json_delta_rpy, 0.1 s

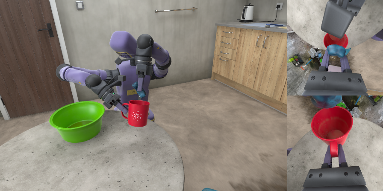R 470 -140 139, 50 59 -64, 86 -43 27, 14. L 476 -71 230, 22 -24 -95, -88 37 -30, 26. Camera 1130 -261 525, -86 27 -44, 32 95 -5

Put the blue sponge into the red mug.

{"right": {"grip": 0.01}, "left": {"grip": 0.36}}
